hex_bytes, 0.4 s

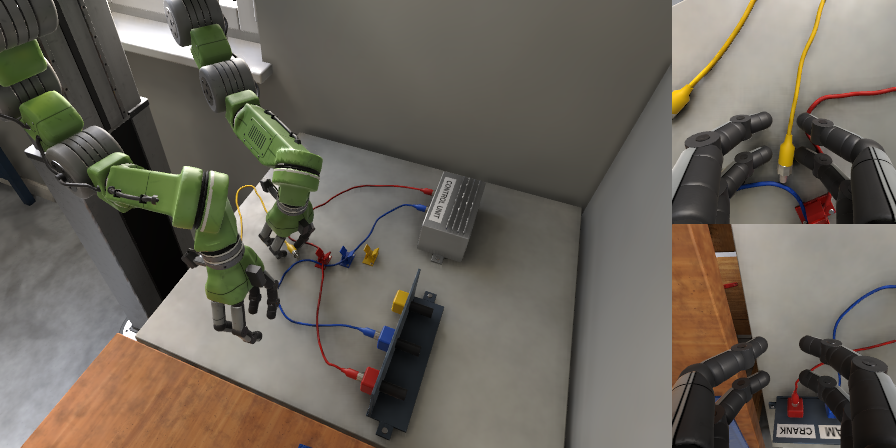R -127 658 392, 18 98 -13, 40 5 92, 28, tips 18 -22 147, 18 22 146, -18 22 147, -18 -22 146. L -101 752 644, -16 97 19, 75 0 66, 22, tips 18 19 146, 18 -19 146, -18 -19 146, -18 19 146. Base. Camera 773, 1 73 68, 100 -1 0

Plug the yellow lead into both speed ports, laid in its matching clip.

7FF7FC802800800800C7080080080080080080080080080080080080080E76F7FD8287F278ED38800800800800800800800800800800800800800800800
